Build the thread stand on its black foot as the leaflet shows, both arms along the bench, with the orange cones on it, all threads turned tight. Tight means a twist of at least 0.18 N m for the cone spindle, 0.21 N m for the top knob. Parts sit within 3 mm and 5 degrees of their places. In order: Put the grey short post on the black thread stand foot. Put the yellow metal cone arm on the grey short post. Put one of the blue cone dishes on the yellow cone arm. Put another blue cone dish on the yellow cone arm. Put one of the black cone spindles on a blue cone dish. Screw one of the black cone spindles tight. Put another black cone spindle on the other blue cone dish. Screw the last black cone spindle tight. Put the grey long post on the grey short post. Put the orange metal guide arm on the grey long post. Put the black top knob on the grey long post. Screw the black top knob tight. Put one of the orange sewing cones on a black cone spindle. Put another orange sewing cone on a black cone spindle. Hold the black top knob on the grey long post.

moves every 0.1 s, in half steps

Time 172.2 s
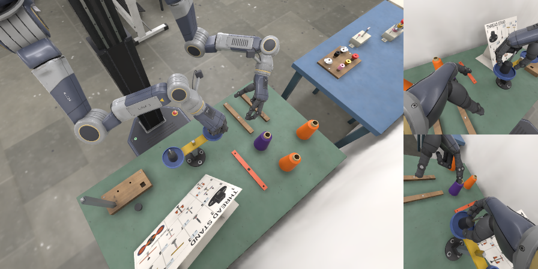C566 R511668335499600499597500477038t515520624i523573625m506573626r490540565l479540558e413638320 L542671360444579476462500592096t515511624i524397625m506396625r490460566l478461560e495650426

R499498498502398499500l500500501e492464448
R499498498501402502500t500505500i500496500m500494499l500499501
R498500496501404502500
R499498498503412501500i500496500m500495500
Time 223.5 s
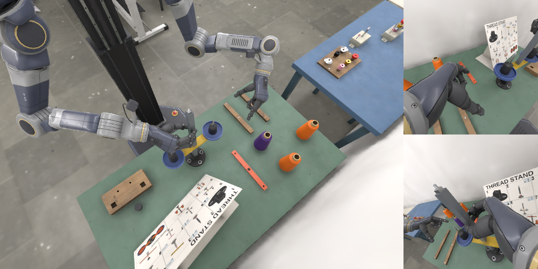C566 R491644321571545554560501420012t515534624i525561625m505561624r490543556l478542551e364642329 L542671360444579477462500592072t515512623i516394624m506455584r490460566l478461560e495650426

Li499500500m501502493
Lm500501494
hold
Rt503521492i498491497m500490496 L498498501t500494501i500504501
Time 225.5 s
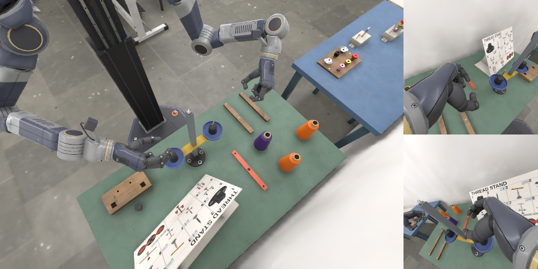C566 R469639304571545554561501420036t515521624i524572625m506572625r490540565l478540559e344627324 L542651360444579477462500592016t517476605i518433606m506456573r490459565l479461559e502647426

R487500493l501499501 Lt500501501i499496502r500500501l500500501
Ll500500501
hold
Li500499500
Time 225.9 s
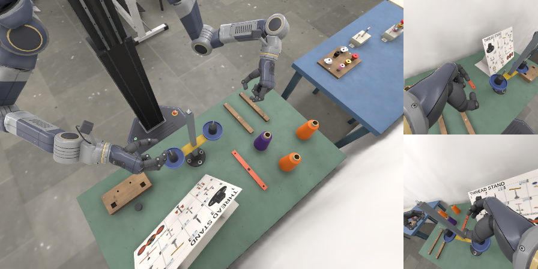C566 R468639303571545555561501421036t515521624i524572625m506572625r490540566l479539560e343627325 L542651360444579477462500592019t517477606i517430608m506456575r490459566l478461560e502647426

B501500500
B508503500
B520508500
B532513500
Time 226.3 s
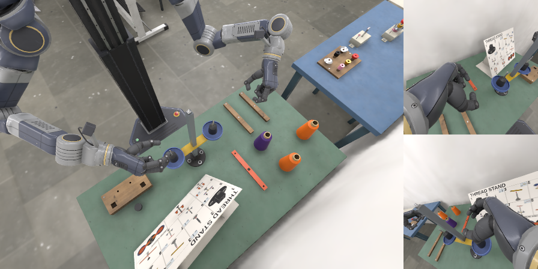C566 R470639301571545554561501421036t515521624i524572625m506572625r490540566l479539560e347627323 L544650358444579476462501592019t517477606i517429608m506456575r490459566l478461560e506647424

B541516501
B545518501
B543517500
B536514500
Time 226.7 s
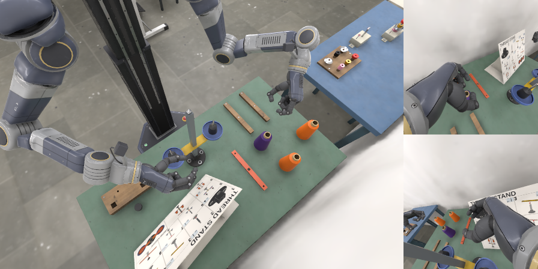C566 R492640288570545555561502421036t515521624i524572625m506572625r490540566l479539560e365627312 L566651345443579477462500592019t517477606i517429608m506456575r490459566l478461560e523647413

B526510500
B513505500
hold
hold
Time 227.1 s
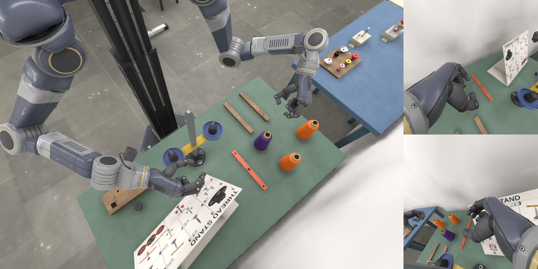C566 R496639287570545555561501421036t515521624i524572625m506572625r490540566l479539560e371627309 L570651343444579476462500592019t517477606i517429608m506456575r490459566l478461560e529648409

hold
hold
hold
hold
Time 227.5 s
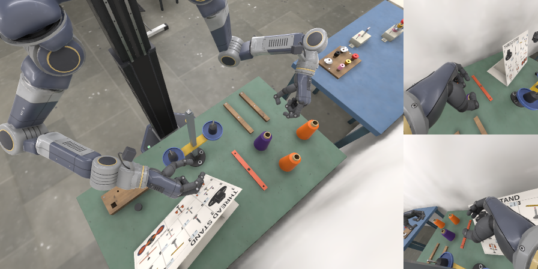C566 R496640286570545555561501421036t515521624i524572625m506572625r490540566l479539560e371627308 L570651343444579477462500592019t517477606i517429608m506456575r490459566l478461560e530647409

hold
hold
hold
hold
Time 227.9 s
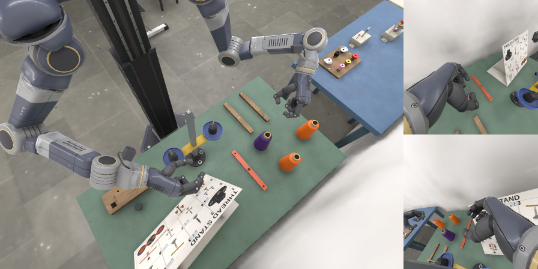C566 R496639287570545555561501421036t515521624i524572625m506572625r490540566l479539560e371627308 L569651343444579476462500592019t517477606i517429608m506456575r490459566l478461560e530647409

R500506500e502506499 L500506500e502506499
R500520500e502522499 L500520500e502520499
R499536503e502536499 L498536501e500534500
R499546503e501542502 L498546501e498542501
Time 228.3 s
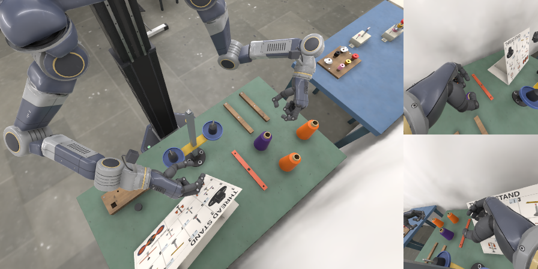C566 R496646287570545555561501421036t515521624i524572625m506572625r490540566l479539560e371632308 L570657343444579476462500592019t517477606i517429608m506456575r490459566l478461560e529652409

R498548501e502544504 L499548503e497542499
R498542501e501542502 L499542503e499540498
R498532501e501538497 L498532501e504538500
R499518503e498528492 L498518501e507532501
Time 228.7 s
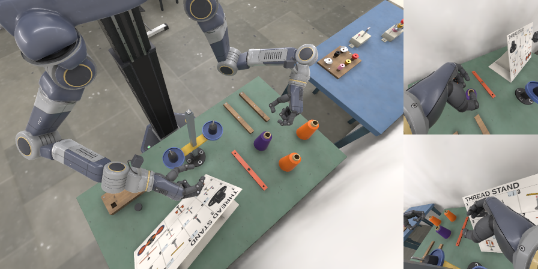C566 R496654286571545555561501421036t515521624i524572625m506572625r490540566l479539560e371641309 L570666343444579476462500592019t517477606i517429608m506456575r490459566l478461560e529661409

hold
hold
hold
hold
R498500501
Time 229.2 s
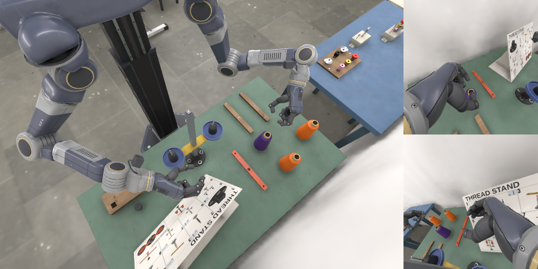C566 R496655287570545555561501421036t515521624i524572625m506572625r490540566l479539560e371642308 L570666343444579476462500592019t517477606i517429608m506456575r490459566l478461560e530663409

L495500496499502498500
L492500486499506498500
L483498466499512494500
L474498444499518489500
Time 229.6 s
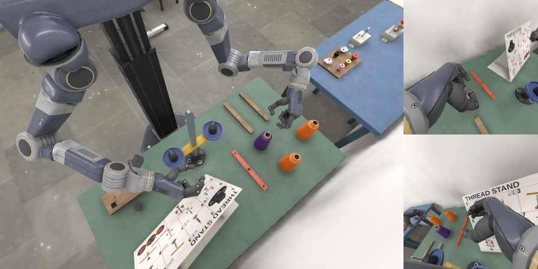C566 R496655287570545555561501421036t515521624i524572625m506572625r490540566l479539560e371642308 L569666341444580478465501594019t517477606i517429608m506456575r490459566l478461560e531662408

L468500429497524486500
L464506422494528485500
L466516430493530483500
L474526448495532482500
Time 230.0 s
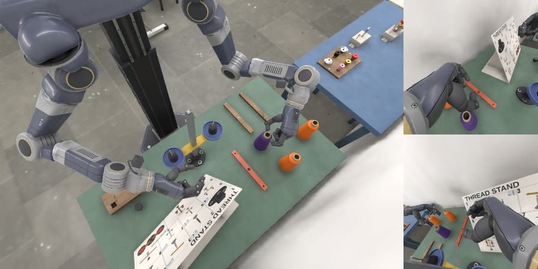C566 R496655286570545555561501421036t515521624i524572625m506572625r490540566l479539560e371642308 L561668323450586488488507599019t517477606i517429608m506456575r490459566l478461560e535660403

L483538464495532482500
L487546477495532482500
L489548483495532482500
L490550485495532482500
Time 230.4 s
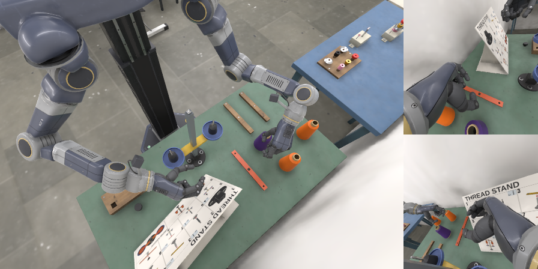C566 R496655286570545555561501421036t515521624i524572625m506572625r490540566l479539560e371642308 L558678317460592496515510598019t517477606i517429608m506456575r490459566l478461560e537658399

L490550485495530482500
L490550485495530482500
L489550483495532482500
L490550482494532481500
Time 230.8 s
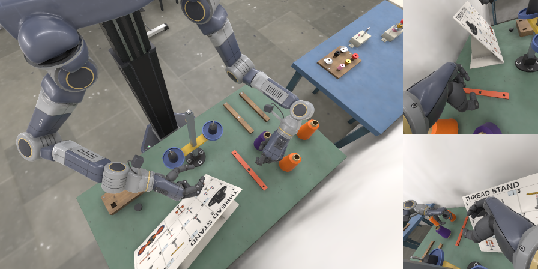C566 R496655286570545555561501421036t515521624i524572625m506572625r490540566l479539560e371642308 L556690313473596501540510591019t517477606i517429608m506456575r490459566l478461560e539657395

L490550485495532482500
L490550485495532482500
L490550485495532482500
L490552485495532482500
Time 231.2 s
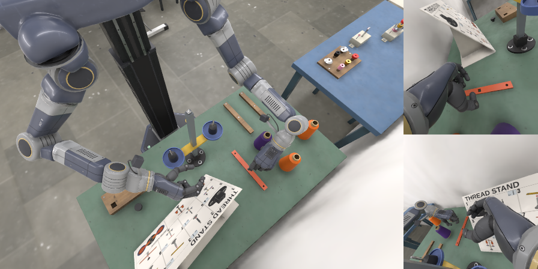C566 R496655286570545555561501421036t515521624i524572625m506572625r490540566l479539560e371642308 L555700310485599502560507580019t517477606i517429608m506456575r490459566l478461560e540655391

L491548487495530482500
L490540490494526485500
L492532493496520489500
L495520496498514492500
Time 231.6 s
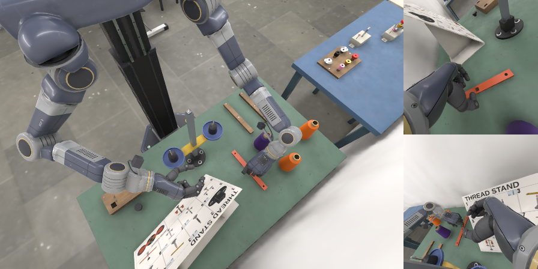C566 R496655286570545555561501421036t515521624i524572625m506572625r490540566l479539560e371642308 L553712306498600501577501563019t517477606i517429608m506456575r490459566l478461560e541653386

L499510498498508496500e508492493
hold
hold
hold
hold
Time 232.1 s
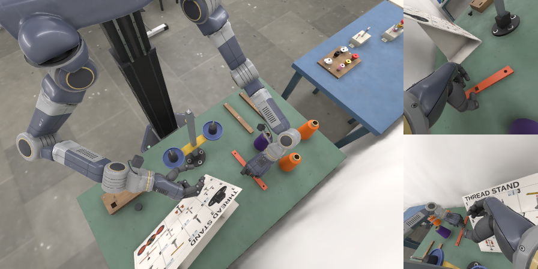C566 R496655286570545555561501421036t515521624i524572625m506572625r490540566l479539560e371642308 L553713306500600500580500561019t517477606i517429608m506456575r490459566l478461560e542652386

L498504501
L498512501
L500524500499498498500
L500532500
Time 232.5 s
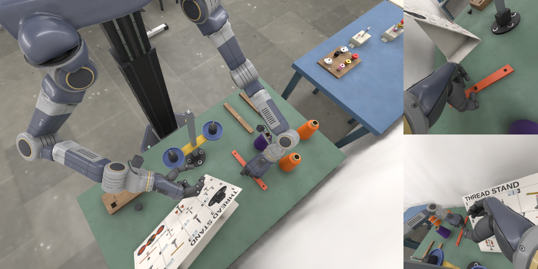C566 R496655286570545555561501421036t515521624i524572625m506572625r490540566l479539560e371642308 L553715306500600500579500561019t517477606i517429608m506456575r490459566l478461560e541652385

L499530503
L499522503
L499516503
L498510501
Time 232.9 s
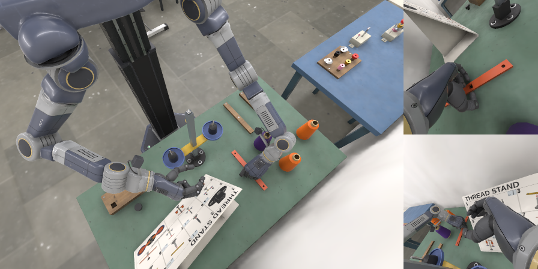C566 R496655286570545555561501421036t515521624i524572625m506572625r490540566l479539560e371642308 L553721306500600500579500561019t517477606i517429608m506456575r490459566l478461560e540652384

hold
hold
Lt500496500i500504500
Lt501495500
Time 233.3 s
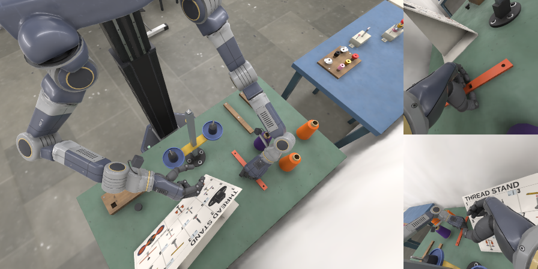C566 R496655286570545555561501421036t515521624i524572625m506572625r490540566l479539560e371642308 L553722305500600500579500561017t517475606i517431607m506456575r490459566l478461560e540652383

Li501505500
Li501505500
Lt500498500
Lt500498500i500505500
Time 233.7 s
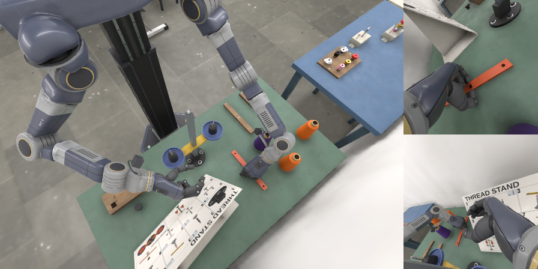C566 R496655286570545555561501421036t515521624i524572625m506572625r490540566l479539560e371642308 L553722306500600500579500561010t517472607i518437608m506456575r490459566l478461560e540652383

Lt500497500i500505500
Lt500500499i500501499m500500499
Lt500498498i500502498m500500497r500500497l501500498
hold
Lt501496499i501504499m500500497r500500497l501500497
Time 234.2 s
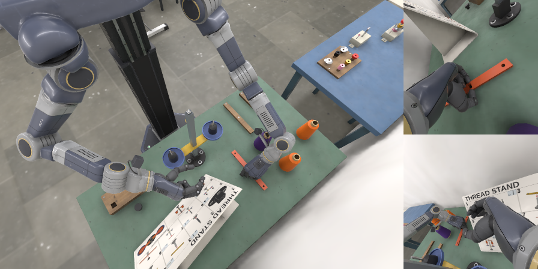C566 R496655286570545555561501421036t515521624i524572625m506572625r490540566l479539560e371642308 L553722306500600500579500561009t518471606i518437607m506456572r490459564l479461558e540652383

Lt500497499m500500497r500500497
Lm500500497r500500497l500500498
Lm500500497r500500497l500500498
hold
R498500501 Lm500500497r500499497l500499498
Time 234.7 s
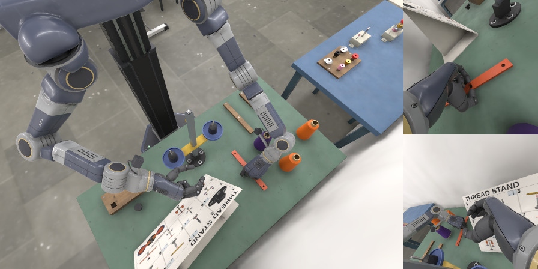C566 R496655286570545555561501421036t515521624i524572625m506572625r490540566l479539560e371642308 L553722306500600500579500561008t518470606i518437608m506456568r490460560l479461555e540652383

R492500498 L499496503
R483498489 L499490503
R467498477 L499484503m500499498r499499499l500499499
R454498466 L498480501
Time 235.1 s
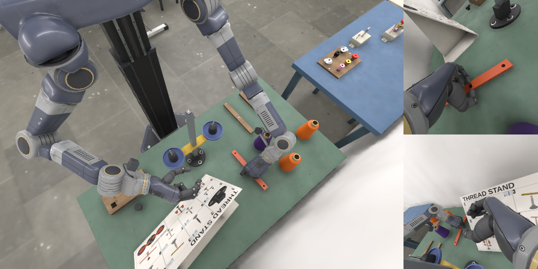C566 R493655284570545555561501421036t515521624i524572625m506572625r490540566l479539560e369642311 L553721306500600500579500561008t518470606i518437608m506456566r490459558l479460553e540653384

R439498456 L498476501500498500500
R430500447 L496470502500496500500
R426500445e487492514 L491456500500490500500
R427498446e487488505 L485442497500482500500
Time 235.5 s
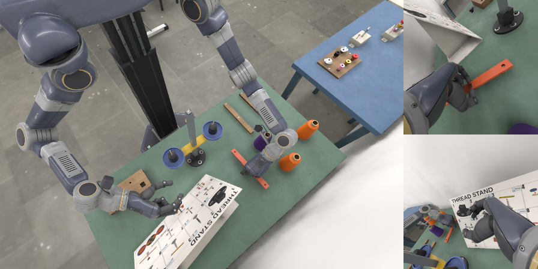C566 R477655272571545555561501421036t515521624i524572625m506572625r490540566l479539560e366642316 L552714305500600500576500565009t518470606i518437608m506455564r490458558l478459553e540654387

R436498453e491492500 L478424498500476500500
R448500463e496494497 L475406496500472500500
R464500476 L474398494500468500500
R479498486 L472398495500466500500
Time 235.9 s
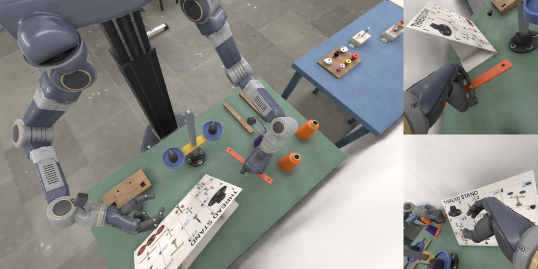C566 R465655263571545555561501421036t515521624i524572625m506572625r490540566l479539560e364641316 L547694304501600500561500579009t518470606i518437608m506455564r490458558l478459553e537657392

R493498495 L473398497500468500500
L473398497500468500500e510494492
R499500503 L472398495501466502500e516488487
R499498503 L472398495501466502500
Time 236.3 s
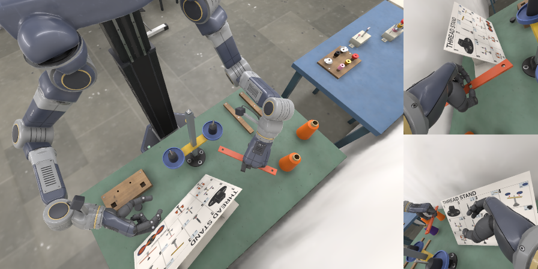C566 R464655262570545555561501421036t515521624i524572625m506572625r490540566l479539560e364640316 L542674303501600500542500591009t518470606i518437608m506455564r490458558l478459553e538656391

L472398495500468500500
L472398495500468500500
L475398496498468501500
L475398496498466501500
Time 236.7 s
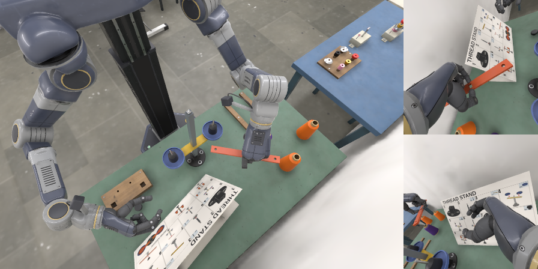C566 R464655262570545555561501421036t515521624i524572625m506572625r490540566l479539560e364640316 L535649301501600499514500599009t518470606i518437608m506455564r490458558l478459553e542650383

L472398495501466502500
L472396495501468502500
L473396497500468500500e522424431
L470398496500468500500t500499499i501505497e534406441
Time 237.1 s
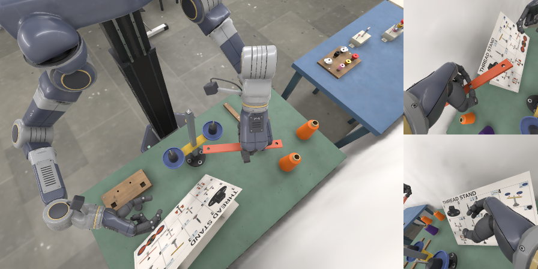C566 R464655262570545555561501421036t515521624i524572625m506572625r490540566l479539560e364640316 L529626300501600500489500599009t518470606i518437608m506455564r490458558l478459553e547636367

L465406494500468500500e536392449
L459418493500468500500e526390456
L444438490501472502500e510398460
L428460485501474502500e494402460
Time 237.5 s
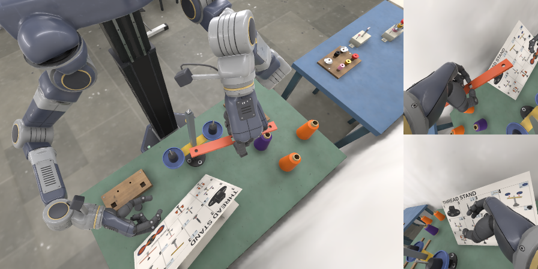C566 R464655262570545555561501421036t515521624i524572625m506572625r490540566l479539560e364640316 L519608297501600500466500594009t518470606i518437608m506455564r490458558l478459553e552612357

L412480480498476501500e480414459
L403492478498478501500e462422455
L399498478498480501500e445432450
L401498477498480501500e433438452
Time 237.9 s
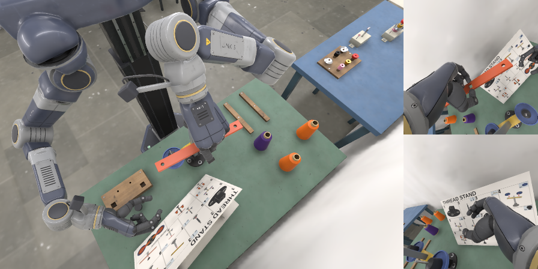C566 R464655262570545555561501421036t515521624i524572625m506572625r490540566l479539560e364640316 L498606292501600500450501586009t518470606i518437608m506455564r490458558l478459553e544594346

L412498480498482501500e432448460
L425498484498484501500e437460468
L450498491501490502500e458472482
L471498498501494502500e471484489
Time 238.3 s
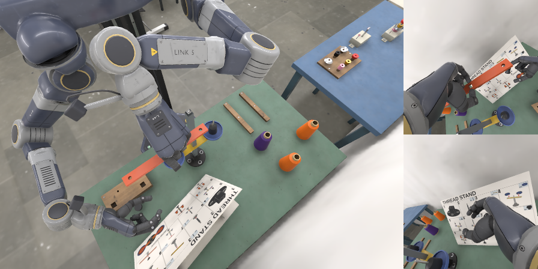C566 R464655262570545555561501421036t515521624i524572625m506572625r490540566l479539560e364640316 L482606288501600500440501580009t518470606i518437608m506455564r490458558l478459553e530584339

L488498500e485496494
L496500502498500501500e497498499
L500498504
hold
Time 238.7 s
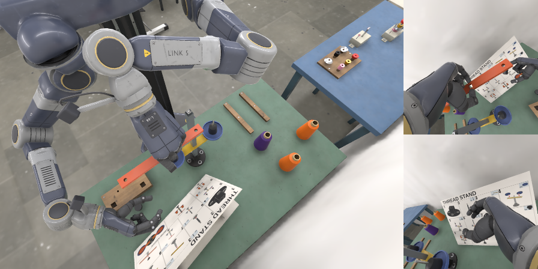C566 R464655262570545555561501421036t515521624i524572625m506572625r490540566l479539560e364640316 L479606287500600500439500579009t518470606i518437608m506455564r490458558l478459553e529583339

hold
hold
R502500504 L502498504
hold
R502498504
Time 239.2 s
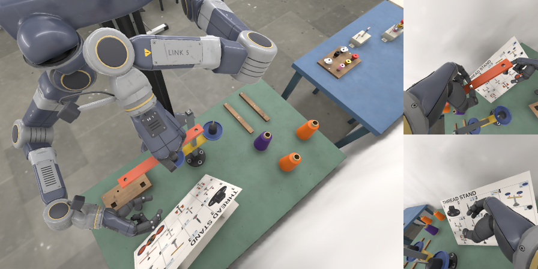C566 R464655262570545555561501421036t515521624i524572625m506572625r490540566l479539560e364640316 L480606287500600500439500579009t518470606i518437608m506455564r490458558l478459553e529583339

hold
hold
hold
R501494502 L500494504
R501480502e501480497 L500480504e499482498
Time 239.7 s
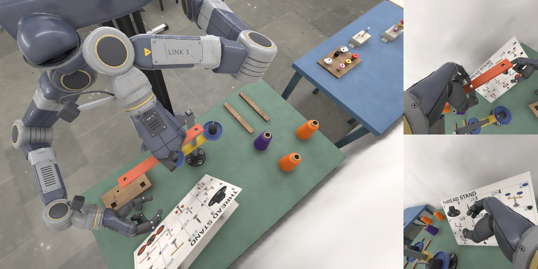C566 R464654262570545555561501421036t515521624i524572625m506572625r490540566l479539560e364640316 L480605287500600500439500579009t518470606i518437608m506455564r490458558l478459553e529583339

R500464504e501462497 L502464504e499464498
R500454504e499456498 L500452504e497456499
R500450504e500458496 L500450504e497456499
R499452503e500458496 L500452504e497456499
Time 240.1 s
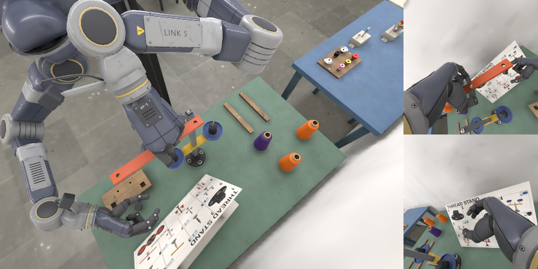C566 R464644262570545555561501421036t515521624i524572625m506572625r490540566l479539560e364631315 L480595287500600500439500579009t518470606i518437608m506455564r490458558l478459553e529574339

R499462503e502462499 L502462504e500460500
R501478502e504470500 L501476502e502472499
R502492504
hold
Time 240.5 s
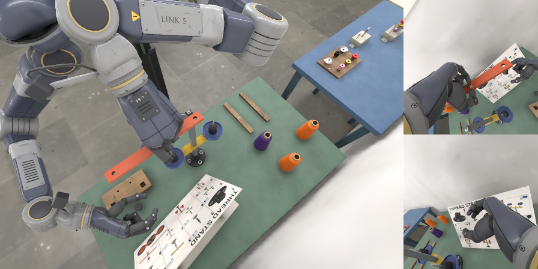C566 R464640262570545555561501421036t515521624i524572625m506572625r490540566l479539560e364625316 L480591287500600500439500579009t518470606i518437608m506455564r490458558l478459553e529568339

hold
L500496504
hold
B498503500
B492513500
